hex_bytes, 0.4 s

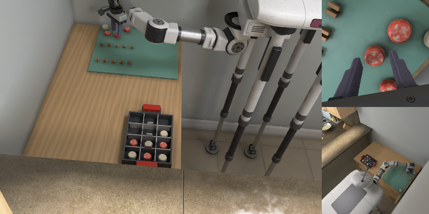R -153 1089 1537, -1 100 0, -67 -1 75, 42. Base. Camera 1140, 6 74 68, 100 -8 0

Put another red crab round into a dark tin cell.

7E77EC8768008008009E2800800800
